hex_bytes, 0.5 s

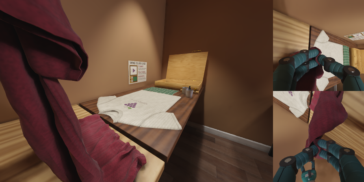R -123 -168 66, -46 65 60, -31 51 -80, 0, tips 0 -8 146, 12 6 147, -12 7 147. L -399 -166 295, 2 68 73, 49 -64 59, 0, tips 0 6 142, 12 -8 145, -12 -7 145. Base. Head 0 14. Camera 287, 0 24 97, 100 0 0

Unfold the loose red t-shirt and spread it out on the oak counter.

7F7B479467BE853800FFF8008008008008008008008008007DA48384F85D721819FFF800800800800800800800800800800800800800800
